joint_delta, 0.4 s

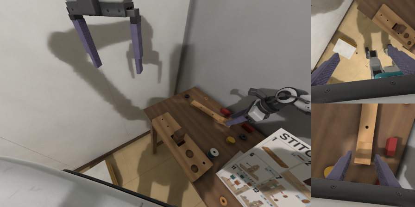R joints 90 48 -113 70 -67 53 137, 589 -302 56, 18 29 -94, 84 -54 0, 60. L joints 148 38 -122 96 -47 95 -132, 407 209 406, 0 0 -100, 0 -100 0, 128. Torso joints 392. Base. Head 15 47. Camera 147 21 560, 66 18 -73, 26 -97 0

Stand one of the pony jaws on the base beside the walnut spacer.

R470486503475504481483500 E500500
